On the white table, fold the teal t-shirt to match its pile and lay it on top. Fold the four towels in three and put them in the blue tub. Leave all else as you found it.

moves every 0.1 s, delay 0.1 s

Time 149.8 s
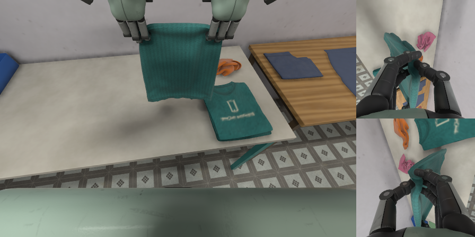C558 R531554363500587550499550413005t500493641i523506643m500515647r477509645e591481285 L477555363500586550501450586004t500504641i523503642m500482647r477490645e413485291 E500558

B494432515
B494433514
B494436514
B494439514
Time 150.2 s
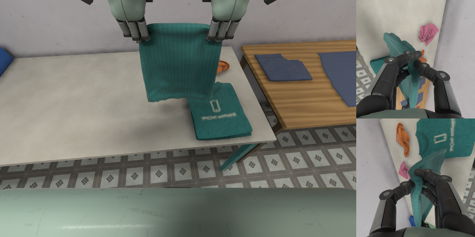C558 R531555363500587550499550413005t500493641i523506643m500515647r477509645e591481285 L477555363500586550501450586004t500504641i523503642m500482647r477490645e412485291 E500558

B494441513
B494444512
B495447512
B495450511
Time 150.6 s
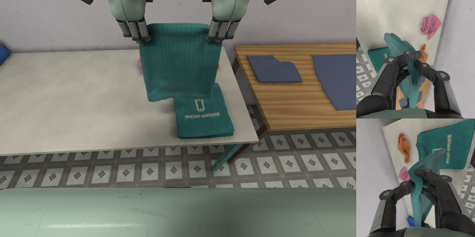C558 R531554363500587550499550413005t500493641i523506643m500515647r477509645e591481285 L477554363500586550501450586004t500504641i523503642m500482647r477490645e412485291 E500558

B495453510
B496458509
B496462509
B496466508
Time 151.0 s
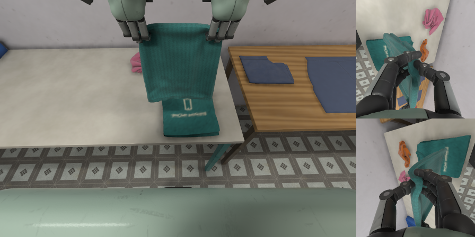C558 R531555363500587550499550413005t500493641i523506643m500515647r477509645e591481285 L477554363500586550501450586004t500504641i523503642m500482647r477490645e412485291 E500558

B497469507
B498473506
B498477505
Rm500485494 B498482503
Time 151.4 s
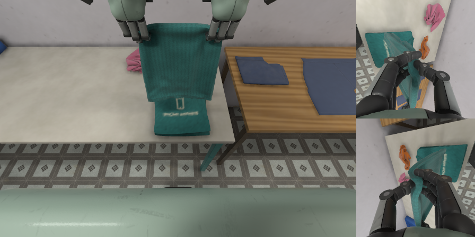C558 R531554363500587550499550413005t500493641i523506643m500515647r477509645e591481285 L477554363500586550501450586004t500504641i523503642m500482647r477490645e412485291 E500558

B498486503
B499491502
B499495501
hold
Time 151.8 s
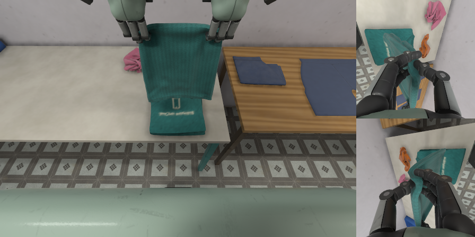C558 R531554363500587550499550413005t500493641i523505643m500515647r477509645e591481285 L477554363500586550501450586004t500504641i523503642m500482647r477490645e412485291 E500558

hold
hold
hold
hold
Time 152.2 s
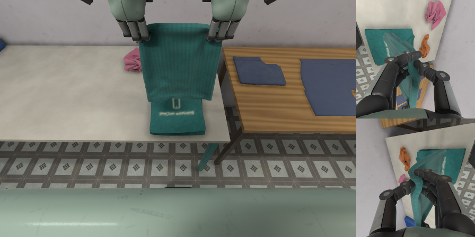C558 R531554363500587550499550413005t500493641i523505643m500515647r477509645e592481285 L477555363500586550501450586004t500504641i523503642m500482647r477490645e413485291 E500558

hold
hold
E500489
E500472
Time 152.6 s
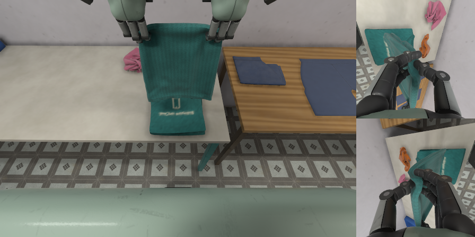C557 R531555363500587550499550413005t500493641i523505643m500515647r477509645e592481285 L477555363500586550501450586004t500504641i523503642m500482647r477490645e413485291 E500557

E500458
E500462
hold
hold
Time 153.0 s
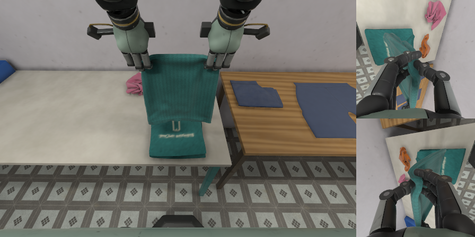C548 R531557360500587550499550413005t500493641i523505643m500515647r477509645e592483283 L477557361500586550501450586004t500504641i523503642m500482647r477490645e413487288 E500549

hold
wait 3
R500499500 L500499500
R499499506501500500500 L499499505501500500500
R499500512502500500500 L498499511502500500500
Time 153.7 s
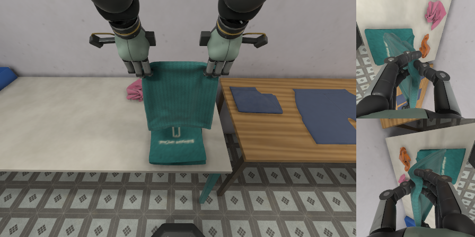C548 R531557361500586550499550414005t500493641i523505643m500515647r477509645e591483283 L477557361500586550501450586004t500504641i523503642m500482647r477490645e413488289 E500548

R499500516502500500500 L498500515502499500500
R498500518503499500500 L498500517503499500500
R498499520504499500500 L498500519503500500500
R499499520503499500500 L498499519503499500500
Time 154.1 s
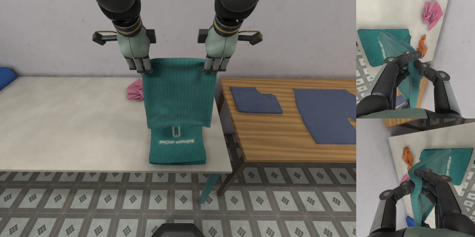C548 R530557369500585553500553415005t500493641i523505643m500515647r477509645e589485287 L476557369500585553500447585004t500504641i523503642m500482647r477490645e414489291 E500548

R499499521503499500500 L498499520504499500500
R498500522504500500500 L498500521504499499500
R498500523504500500500e491504510 L498500522504500499500
R498500524504499500500e491504509 L497500522504500500500
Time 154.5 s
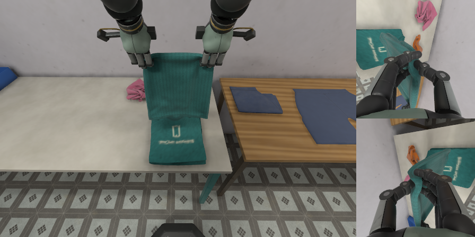C548 R529557379500582557501557418005t500493641i523505643m500515647r477509645e585487291 L476557379500582557499443582004t500504641i523503642m500482647r477490645e416491295 E500548

R498500524504499500500 L498500523504499500500
R499500523504500500500 L499500523504499500500e509504508
R499500524504500500500 L498500523504500500500
R499501524505499500500 L499500523504500500500
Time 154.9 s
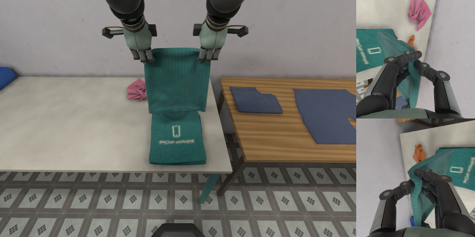C548 R529558390500579561501561421005t500493641i523505643m500515647r477509645e582489295 L475558389499579561499439579004t500504641i523503642m500482647r477490645e419493298 E500548

R498500524505499501500 L498501523504499500500
R499501523504500501500 L498501524505500500500
R499501523504500500500 L499501523505500500500
R499502522504500500500 L498502522504500500500
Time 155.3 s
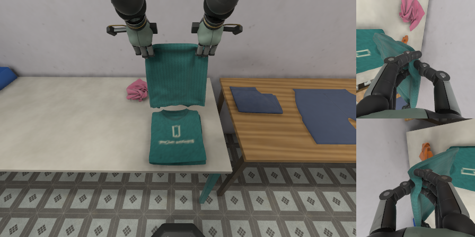C548 R528558401499576565501565424005t500493641i523505643m500515647r477509645e578493300 L474558400499575566499434575004t500504641i523503642m500482647r477490645e422496302 E500548

R499503522504500500500 L498503522504500500500
R499506521504500500500 L499505521504500500500
R499508520504500500500 L499508520503500500500
R500509519504500500500e496518515 L499510519503500500500
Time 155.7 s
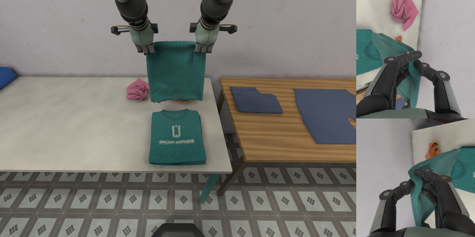C548 R528561412499572569501569428005t500493641i523505643m500515647r477509645e575497305 L474561411499572569499431572004t500504641i523503642m500482647r477490645e425500306 E500548

R500510518503500500500 L499510518504500500500
R500511517503500500500 L500510516503500500500
R500511515503500500500 L500510515503500499500
R500510514503500501500 L499510514503500500500e504517512
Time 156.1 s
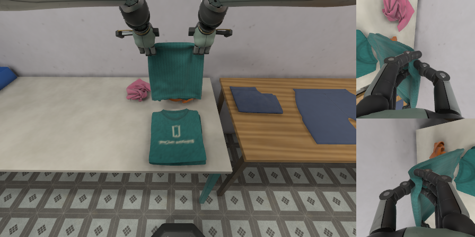C548 R527566420499569572502572431005t500492641i523505643m500515647r477509645e573503310 L474566419499569572499428569004t500504641i523503642m500482647r477490645e427505310 E500548

R500509513 L499509513503500500500e504517512
R500508511502500500500e496515510 L500508511
R500505505 L500505505
R501500500
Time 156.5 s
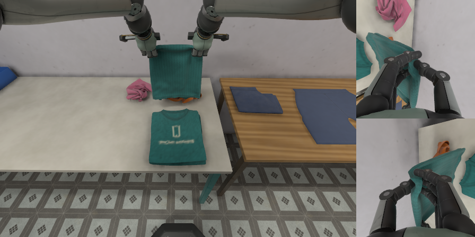C548 R527570426499567574501574433005t500492641i523505643m500515647r477509645e572508313 L474570425499567574499426567004t500504641i523503642m500482647r477490645e428510313 E500548

hold
hold
hold
hold
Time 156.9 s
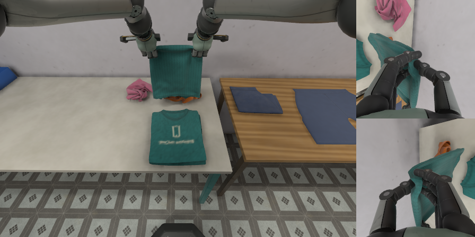C548 R527570426499567574501574433005t500492641i523505643m500515647r477509645e572508313 L474570425499567574499426567004t500504641i523503642m500482647r477490645e428510313 E500548

L499500500
R500499499
hold
hold
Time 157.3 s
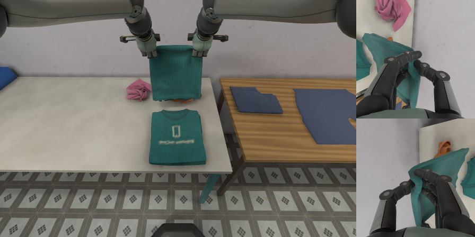C548 R527570426499567574501574433005t500492641i523505643m500515647r477509645e572508313 L473571425499567574499426567004t500504641i523503642m500482647r477490645e428510313 E500548

hold
hold
hold
hold
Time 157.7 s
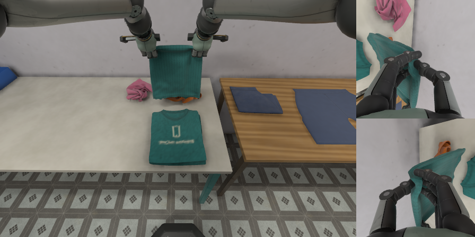C548 R527570426499567574501574433005t500492641i523505643m500515647r477509645e572508313 L473570425499567574499426567004t500504641i523503642m500482647r477490645e428510313 E500548

hold
hold
hold
hold
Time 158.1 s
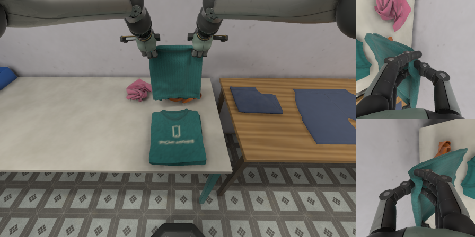C548 R527570426499567574501574433005t500492641i523505643m500515647r477509645e572508313 L473570425499567574499426567004t500504641i523503642m500482647r477490645e428510313 E500548

hold
hold
hold
hold
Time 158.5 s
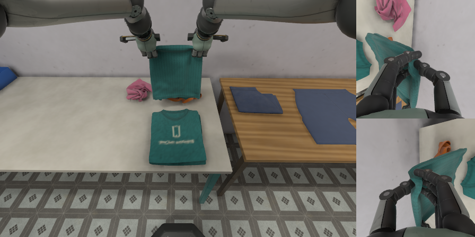C548 R527570426499567574501574433005t500492641i523505643m500515647r477509645e572508313 L473570425499567574499426567004t500504641i523503642m500482647r477490645e428510313 E500548

hold
hold
R500506498e503510504 L500506498
R500514497e506517508 L500513497
R501518497 L499517496
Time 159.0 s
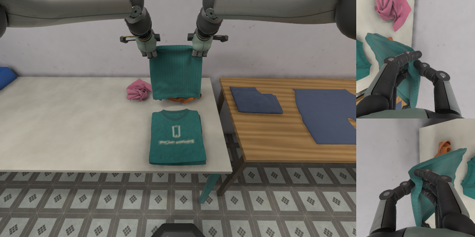C548 R527572426499567574501574433005t500492641i523505643m500515647r477509645e574511314 L474572425499567574499426567004t500504641i523503642m500482647r477490645e428511314 E500548

R501517496500500500500 L499517496
R500517493 L499517493
R500516491499500500500 L500517491499500500500
R500515490 L500515490
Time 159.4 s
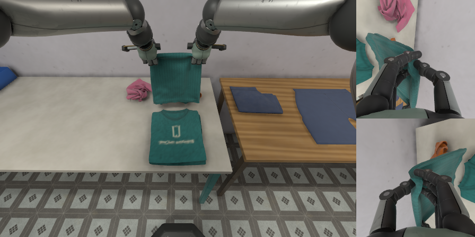C548 R527580424499568574501574432005t500492641i523505643m500515647r477509645e576514315 L473580423499567574499426567004t500504641i523503642m500482647r477490645e426514314 E500548

R501514490 L500514489
R501513487 L500512487
R500511483 L500511484499500500500
R500509479499500500500 L500509479
